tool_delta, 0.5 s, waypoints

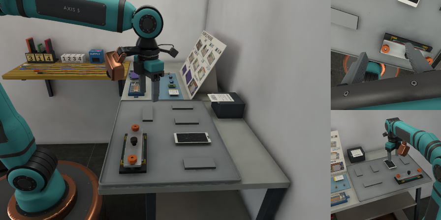R -47 296 639, 0 100 0, 57 0 -82, 70. Camera 473, 1 49 87, 100 -3 0

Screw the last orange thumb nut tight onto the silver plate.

R510502491500500500500
